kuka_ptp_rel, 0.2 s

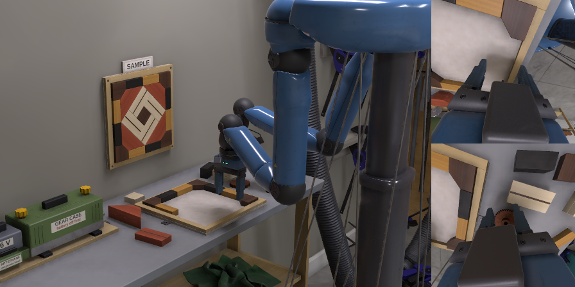R joints -15 11 101 4 -97 -13, 527 -78 71, 22 13 -97, 48 -88 -1, 42. L joints -19 -8 124 0 -115 -68, 356 121 73, 1 0 -100, -100 -6 -1, 71. Torso joints 752. Base. Camera -868 1646 852, 61 -73 -30, -76 -64 0

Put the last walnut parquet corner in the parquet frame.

R: PTP_REL {A1 3.43, A2 -2.29, A3 3.14, A4 -1.30, A5 -1.16, A6 4.28}
L: PTP_REL {A1 -8.41, A2 2.72, A3 -2.67, A4 0.11, A5 0.06, A6 8.45}
L: GRIP(70.0)
